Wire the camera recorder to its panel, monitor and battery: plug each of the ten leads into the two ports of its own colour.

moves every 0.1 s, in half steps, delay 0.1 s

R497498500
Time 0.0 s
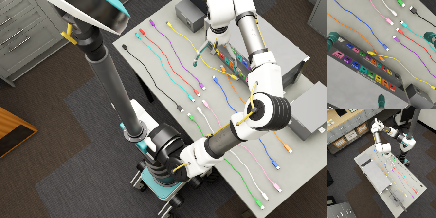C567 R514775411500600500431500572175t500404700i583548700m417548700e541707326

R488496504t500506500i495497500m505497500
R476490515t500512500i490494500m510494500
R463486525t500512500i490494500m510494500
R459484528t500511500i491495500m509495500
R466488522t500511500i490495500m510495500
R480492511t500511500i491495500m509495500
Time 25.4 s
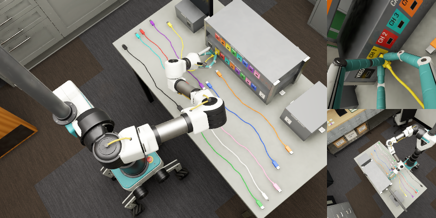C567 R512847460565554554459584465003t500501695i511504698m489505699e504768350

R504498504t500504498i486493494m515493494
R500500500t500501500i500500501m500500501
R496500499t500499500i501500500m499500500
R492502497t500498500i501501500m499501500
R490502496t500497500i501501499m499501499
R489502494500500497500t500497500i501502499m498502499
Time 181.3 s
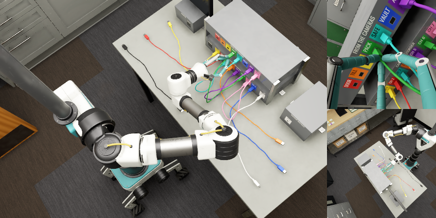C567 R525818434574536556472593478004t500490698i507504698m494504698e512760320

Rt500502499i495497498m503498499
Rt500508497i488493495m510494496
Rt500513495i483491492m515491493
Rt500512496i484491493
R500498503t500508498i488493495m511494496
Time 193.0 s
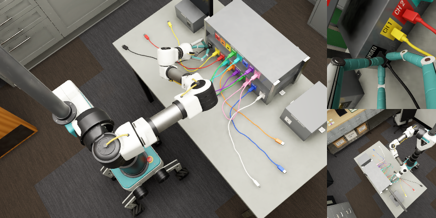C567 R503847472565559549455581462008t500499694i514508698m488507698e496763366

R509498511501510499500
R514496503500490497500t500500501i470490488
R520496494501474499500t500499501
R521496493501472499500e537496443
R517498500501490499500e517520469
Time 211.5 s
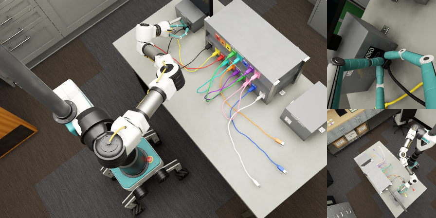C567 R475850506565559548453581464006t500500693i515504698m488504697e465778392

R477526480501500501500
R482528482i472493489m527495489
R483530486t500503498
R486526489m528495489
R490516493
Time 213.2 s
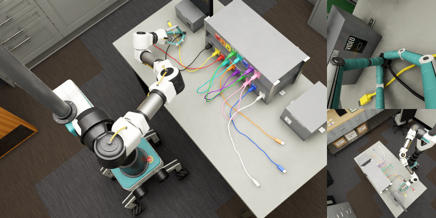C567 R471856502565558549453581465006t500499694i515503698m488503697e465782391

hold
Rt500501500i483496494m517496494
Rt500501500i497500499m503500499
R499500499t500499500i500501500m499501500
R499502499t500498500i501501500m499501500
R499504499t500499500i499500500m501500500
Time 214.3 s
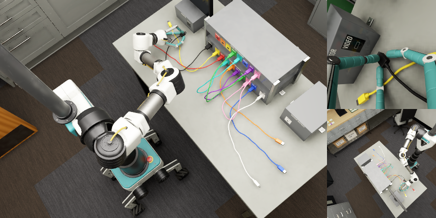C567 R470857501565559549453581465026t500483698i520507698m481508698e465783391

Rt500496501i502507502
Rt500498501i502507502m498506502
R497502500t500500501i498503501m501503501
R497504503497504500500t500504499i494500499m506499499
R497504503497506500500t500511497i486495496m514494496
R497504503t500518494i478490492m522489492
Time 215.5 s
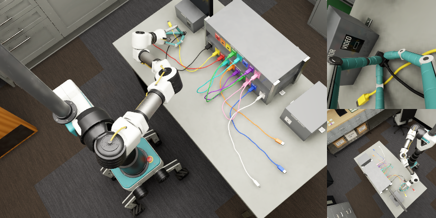C567 R470858502566559546452581466009t500495695i514504698m487503698e462783392

R499492499
R499480501
R499468501501498499500
R499460504503496497500
R500460506503496494500
R507462510503496494500
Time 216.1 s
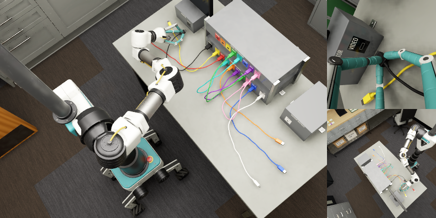C567 R470852503566558548454582466009t500495695i514504698m487503698e464780392

R510470510m526490489
R507482507503498497500
R503492503
R500496500
hold
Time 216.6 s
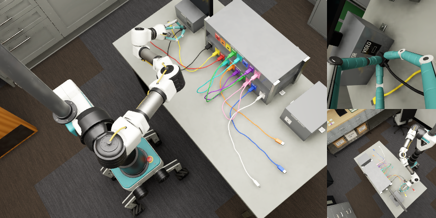C567 R472848504566555550456583466009t500495695i514504698m487503698e465779392

hold
hold
hold
R499498499
R499498496
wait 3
R506498506497496503500
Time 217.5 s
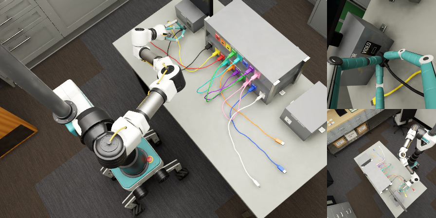C567 R472848504566555550456583466009t500495695i514504698m487503698e466779392

R511498511496494504500
R516498513
R510498510
R507498507
R506498506
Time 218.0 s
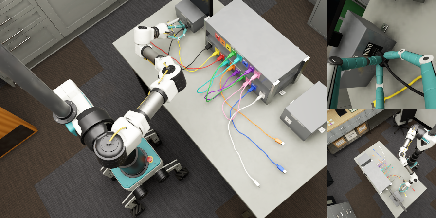C567 R474848506564558551455582464009t500495695i514504698m487503698e467778391

R504498504
R503498503
R503498503i474489489
R504498504t500509497
hold
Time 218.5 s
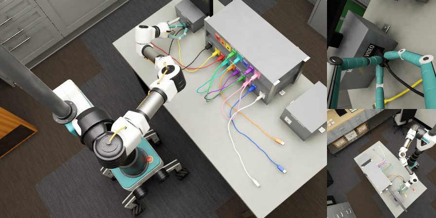C567 R475848507564558551455582463009t500495694i514504698m487503698e466778392

hold
hold
R501498499
hold
R499498499
R497498497
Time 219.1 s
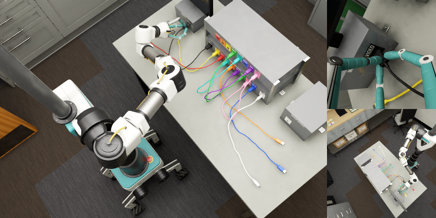C567 R475848507564558551455582463009t500495695i514504698m487503698e466778391

R499498499
R500498500
R501498501
R503498503
R504498504
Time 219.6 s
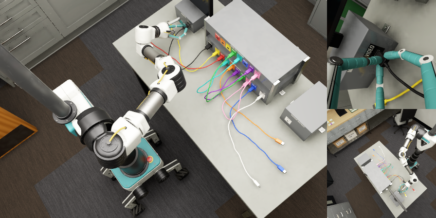C567 R475848507564558551455582463009t500495695i514504698m487503698e466778391

R506498503
R506498503
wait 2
R504498501
hold
R503496500
hold
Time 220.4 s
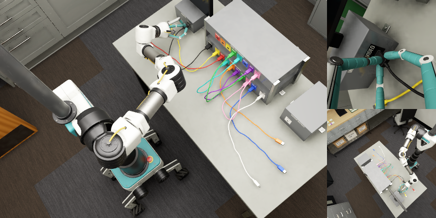C567 R475848507564558551455582463009t500495695i514504698m487503698e466778391

hold
R504498501
hold
R504496501
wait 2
R506498503
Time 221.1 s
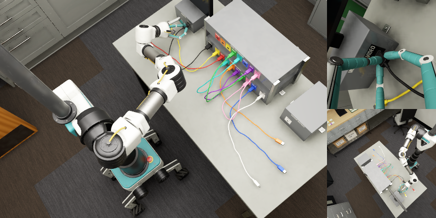C567 R475848507564558551455582463009t500496695i514504698m487503698e467778391

hold
R508498503
hold
R510498504
R510498504
hold
R513498504
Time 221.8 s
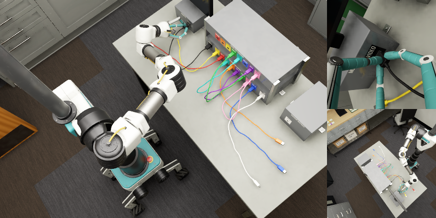C567 R476848507564558551455581463008t500496694i514505698m487504698e467778391

hold
hold
hold
R511500503
R511502503
hold
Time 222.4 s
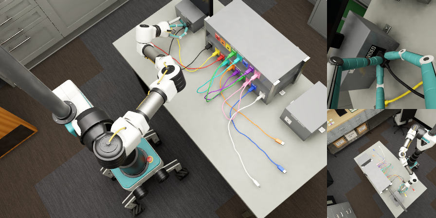C567 R476848507564558551455581463008t500496694i514505698m487504698e467778391

R513502504
R514502506
R514502506500498497500t500507498i473488489m526488488
R516500501500490497500
R518500499500486500500
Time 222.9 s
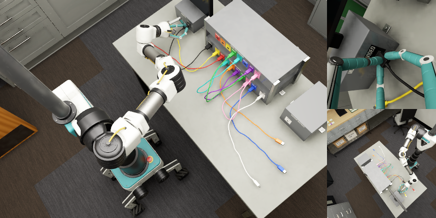C567 R476848507563558551456582463008t500497694i514505698m487504698e467778391

R516500501500494500500
R510500507500510500500
R506500514500524497500e446506531
R504500516500526497500
R509500508500512497500
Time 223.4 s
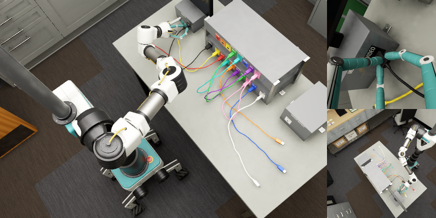C567 R476848507565558550455582464008t500497694i514506698m487504698e463778393

R514500503500494500500
R516500499500488500500t500506498i475487489m527488488
hold
Ri474486489
hold
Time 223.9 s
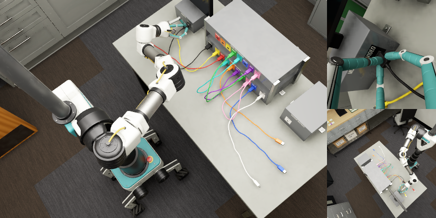C567 R476848507564558551455581463008t500497694i514506698m487504698e466777392

hold
R518498501501490499500
R521498499500482500500
R521498501500492500500
R514498508500512500500
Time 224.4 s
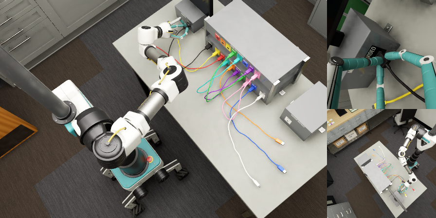C567 R477848507560558555458581460008t500498694i514506698m487504698e470776389

R507500516501528499500
R504500518500530497500
R510500510500512497500t500504499i473486488m528488487
R516500501501494499500
R518500499501486499500i474487489m528488488
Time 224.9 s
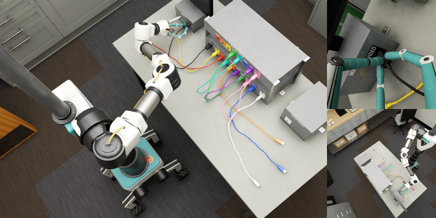C567 R476848508566558548454581465007t500498694i514506698m487504698e463778393

hold
hold
Ri473486488
hold
R516498504500498500500
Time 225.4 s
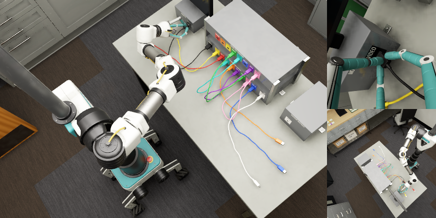C567 R476848508564558551456582463007t500498694i514506698m487504698e466778392

R518500499500488500500
R521500496500476500500
R525500491501466499500
R527500493501464499500t500503500i472487488m528489488
R527500493501466499500
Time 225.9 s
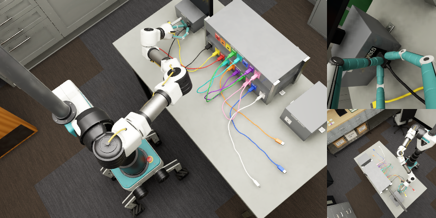C567 R477848507554558561462582456007t500498694i514505698m487505698e476775385

R525500494499470499500
R523500497499480499500
hold
Rt500504499m529491488
R516500504501500499500
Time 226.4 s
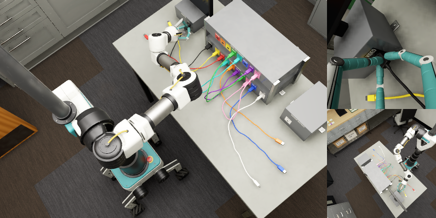C567 R478848506544558568469581451008t500497694i513505698m487504698e483773380

hold
hold
hold
R510502501
R507502501t500503499i480490492m522493492
R506504500506502494500t500501500i493497498m508498498
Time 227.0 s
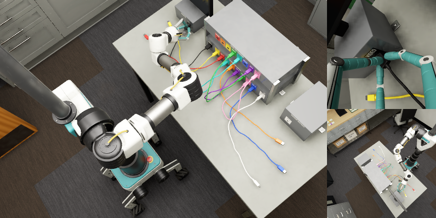C567 R478848506544557569470582451008t500497694i514505698m486504698e483773380

R506504500513502490500t500499500i500501500m500501500e496520499
R506506500524502484500i501501500m499501500
R503508497531502480500t500498500i502501500m500500499
R494510492527502482500t500497500i503501500m500500499
R487508484518504487500t500491501i505503500m498503499
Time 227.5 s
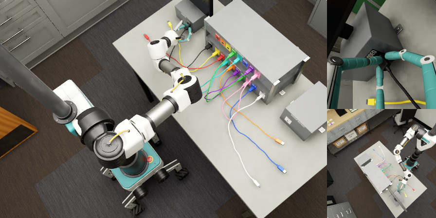C567 R479848506551540576479592466016t500494695i516507698m481506698e482781378

R476510476514508491500t500484504i505504501m497506501
R466514469516510493500t500489505i499502502m499505501
R469508475511508494500t500498502i496500500m504500500
Rt500510498i487494496m513493496
Rt500501500i499500500m501500500
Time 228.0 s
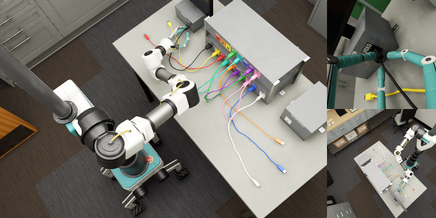C567 R475850501556532577481595474019t500485698i513508698m485508698e479787378

Rt500498501i501501501m499501501
Rt500495502i505503503m497502503
Rm500500501
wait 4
R496498501
hold
hold
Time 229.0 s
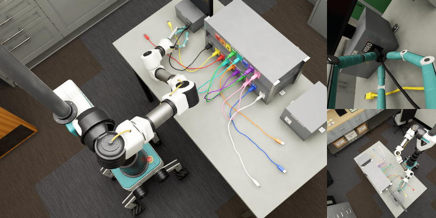C567 R474850501556532576481595474023t500482700i516509700m484509699e479788378

hold
R496500501500502497500t500502500i498498500m502499500
R493502501499504496500t500504499i494497498m505497499
Rt500502500i498499500m502499500
Rt500504500i496498500m504498500
hold
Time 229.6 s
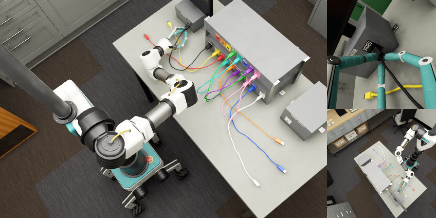C567 R474850501558532575482595474013t500487699i511507700m489507699e477788379

Rt500505500i496497500m504498500
Rt500503499i495497498m504497498
Rt500508497i489494496m511494496
Rt500501500i498499500m502499500
Rt500505499i494497498m506497498
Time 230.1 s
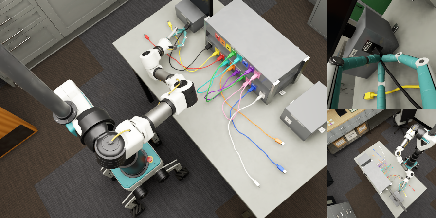C567 R474850501558532575482595474004t500491698i507504699m492504699e477788379

Rt500507498i492495497m509495497
R499498501t500509497i490494496m511494496
R501496504t500505498i493496497m507496497
R503496508m507496497
R504494510t500506498i492495497m508495497
R507494513500502500500t500506498i491494496m509494496
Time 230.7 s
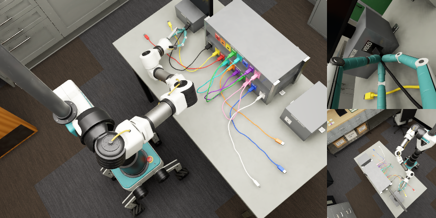C567 R474850502558532575482595474003t500493698i506505699m493505699e477788379

R504494516500510500500t500507498i489493496m511493496
R503494520503520500500t500507498i488492495m512492495
R499492521503528500500t500508497i486491494m513490494
R499492521503532500500t500508497i485489494m515489494
R500492520501532501500t500509497i484489493m516489493e431514541
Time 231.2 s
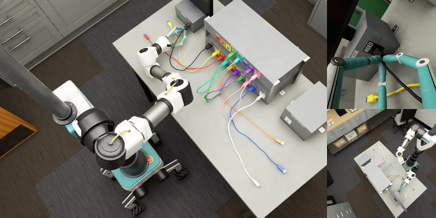C567 R473849503567531567478595477002t500495697i507506698m493506698e469791384

R501494518501532501500e431510538
R504494516
hold
R513496507501506499500
hold
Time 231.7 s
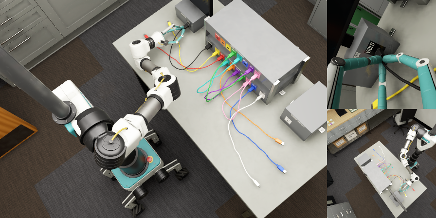C567 R472849504575532558474595481002t500495697i506506698m493506698e460793389

hold
hold
R523498503500496500500
R530498504500492500500
R530496510501500499500
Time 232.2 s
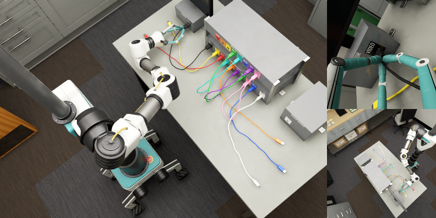C567 R472848504574532559474595481002t500495697i506506698m493506698e461793388

R528496514500508497500
R524496515500508497500
R521498507499502499500
hold
R523496506501498499500
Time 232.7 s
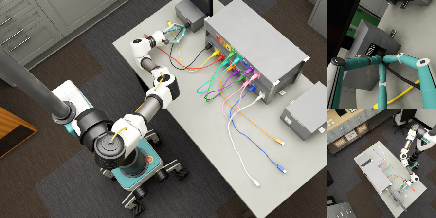C567 R474848505575532558474595481002t500496697i506506698m493507698e460793389

hold
hold
hold
R508498503t500506498i486489495m513489495
R497498500t500499500i495494498m505494498
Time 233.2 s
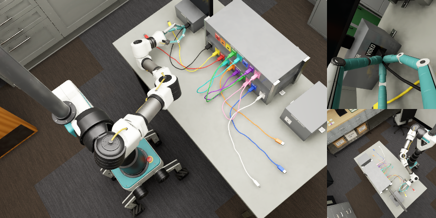C567 R473848505574532559474595481002t500496697i506506698m493507698e461793388

R493498499t500491502i504500501m496499501
R492496497t500489502i507502501m493502501
R491494494t500490502i508503501m492503501
R490494493t500496501m495502501
R490488493i502501500m499501500
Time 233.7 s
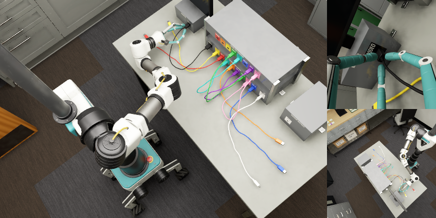C567 R472848504575531558475595481021t500483699i515508700m485508700e461793389

R489478492t500497500i502502500m498501500
R486468489499494501500t500495500i504502500m496502500
R482462484499486501500i503502500
R476458479496472504500
R465458473494458506500
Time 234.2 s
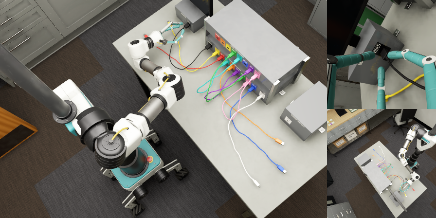C567 R468842502568534565475594477030t500478700i518511700m481510700e468789386

R456464470492442506500e606438442
R449474469490432507500e606432433
R445486470487426507500
R442490473486424506500
R442494476484422504500
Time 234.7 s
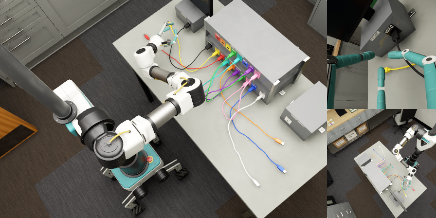C567 R456838498532541585486591461030t500478700i518511700m481510700e489776372

R441494478484422504500
R441494480484422501500
R441494483484422499500
R442496485486422497500
R442498487486424497500
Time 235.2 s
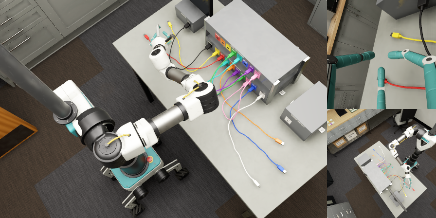C567 R440837493482551584512586450030t500478700i518511700m481510700e498764363

R449512489486430497500
R458524492487438496500
R472534497490454496500
R483536497494470497500
R492526500499484499500
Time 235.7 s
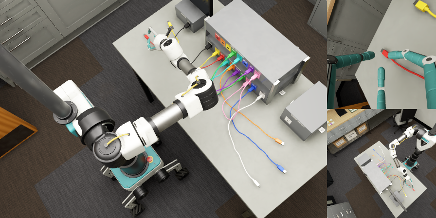C567 R430843491452558566534581453030t500478700i518511700m481510700e496764367

hold
hold
hold
R487510513
R475524528499502499500
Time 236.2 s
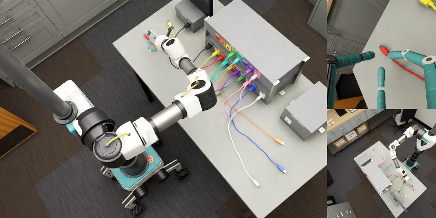C567 R430845491450558564536581454030t500478700i518511700m481510700e495766367

R461542545
R452552554
R456550550
R465540538t500503500i497498500m503499500
R480526523499502499500t500504499i496497499m505498499
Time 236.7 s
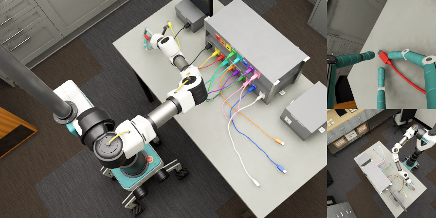C567 R421856501450559564536581453026t500480700i517510700m483510700e485775377

R490514510t500510497i488493496m512493496
Rt500504500i497498500m503498500
Rt500502501i502502501m498501501
Rt500501501
Rt500504501
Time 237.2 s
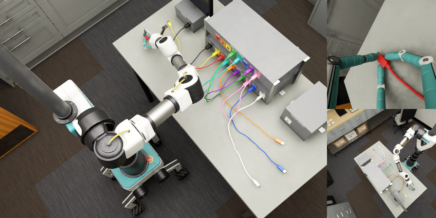C567 R421857502451559564536581453017t500486699i514507699m486507699e484776378

Rt500504499i494498499m506498499
Rt500511495i484491494m517491494
Rt500518492i474486489m526486489
Rt500517493i473486488m527486488
Rt500514495i473488488
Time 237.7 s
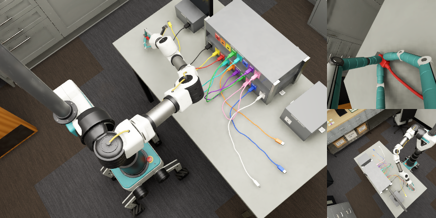C567 R421857502451559564536580453006t500495696i511504698m489504698e484776378

R497496500i473488488m527488488
R499486499500502500500
R500470497500508500500t500512495
R508450489500518500500m528488487
R521434479500526500500i472489487
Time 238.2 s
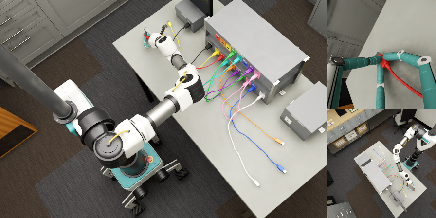C567 R422852501455559567533581451006t500495696i511504698m489504698e486772377

R547426462501538499500
R569426447503548500500
R589432433501558501500e551406443
R600440425501560501500e545418440
R606446422500562500500t500511496m529489487e537422443
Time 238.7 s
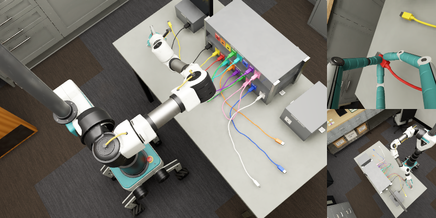C567 R439838491480558579514581444005t500496696i511504698m489504698e496752367

R609446425501562499500e530430448
R607444426501562499500i471490487m529490487e531454443
R607444429501562499500e534486435
R606446428500562500500e534504435
R607444429500562497500
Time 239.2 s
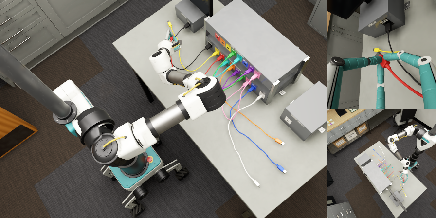C567 R465827475517557580487582444006t500496696i511504698m489504698e503743354

R606440430500562497500
R606438433500562497500
R606440436501562499500
R607446443501560499500
R602468460500554497500
